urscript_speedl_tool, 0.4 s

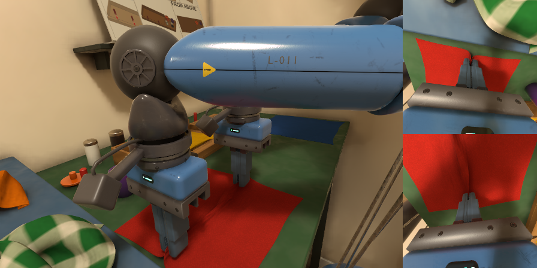R 67 227 375, 0 100 0, -79 0 61, 2. L -50 226 225, 0 100 0, -80 0 61, 5. Base. Camera 249, -2 33 94, 100 6 0

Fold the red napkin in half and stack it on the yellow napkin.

speedl(in_tool([0.000, 0.001, -0.038, 0.00, 0.00, 0.00]), a=5) # right
rq_move(254) # right
speedl(in_tool([-0.001, -0.001, -0.038, 0.00, 0.00, 0.00]), a=5) # left
rq_move(253) # left
set_base([0.000, 0.000, 0.000])
